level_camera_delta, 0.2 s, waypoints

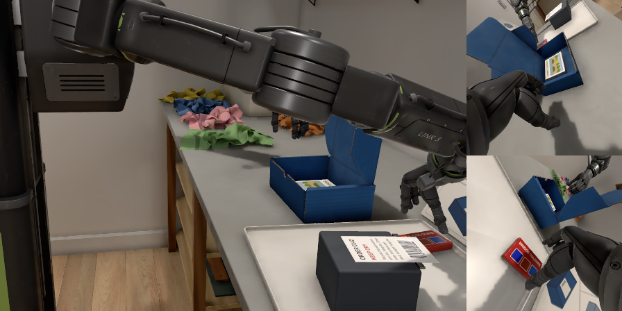R 336 323 756, 24 96 13, -36 -3 93, 76, tips 13 -8 104, 18 80 107, 3 83 105, -11 83 102, -23 82 89. L 138 274 1147, 0 100 0, -60 0 80, 61, tips 13 -3 104, 18 -76 105, 3 -76 105, -11 -76 102, -23 -78 91. Base. Camera 390, 1 28 96, 100 -3 0

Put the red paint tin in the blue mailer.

R500515500500500500497t500504500i500503498m500498500r500500500l500501500 L500500500500500500499t500500500i501500500m500499500r500500500l500500500 B500500500
